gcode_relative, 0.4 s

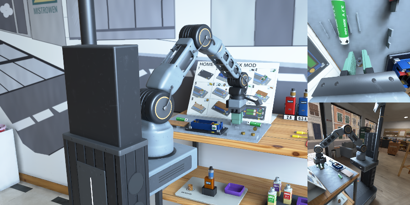R 558 -71 875, 0 0 -100, -99 -16 0, 19. Base. Camera -756 -711 1281, 74 64 -21, 65 -76 -3

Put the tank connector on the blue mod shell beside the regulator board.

G91 G1 X-1.9 Y-0.1 Z25.3 A0.0 B0.0 C0.0 S0.1
